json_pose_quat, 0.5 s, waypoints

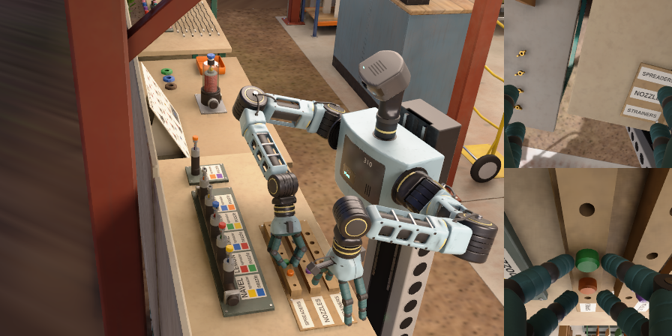R 383 67 930, 11 47 -88, -97 23 0, 21, tips 18 -19 131, 19 19 131, -19 15 131, -19 -17 131. L 462 401 1126, 0 0 -100, 0 -100 0, 112, tips 19 66 131, 19 -66 131, -19 -66 131, -19 66 131. Base. Camera 1113 1166 2076, -40 -74 -54, -89 45 5
{"right": {"position": [0.383, 0.067, 0.930], "rotation": [0.196, -0.601, 0.759, 0.153], "gripper": 0.021, "thumb": [0.018, -0.019, 0.131], "index": [0.019, 0.019, 0.131], "middle": [-0.019, 0.015, 0.131], "ring": [-0.019, -0.017, 0.131]}, "left": {"position": [0.462, 0.401, 1.126], "rotation": [0.000, 1.000, 0.001, -0.001], "gripper": 0.112, "thumb": [0.019, 0.066, 0.131], "index": [0.019, -0.066, 0.131], "middle": [-0.019, -0.066, 0.131], "ring": [-0.019, 0.066, 0.131]}, "base": [0.000, 0.000, 0.000]}

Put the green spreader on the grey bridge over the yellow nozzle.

{"right": {"position": [0.383, 0.065, 0.954], "gripper": 0.001, "thumb": [0.018, -0.012, 0.129], "index": [0.019, 0.008, 0.128], "middle": [-0.019, 0.007, 0.128], "ring": [-0.019, -0.008, 0.128]}, "left": {"position": [0.463, 0.401, 1.126]}}
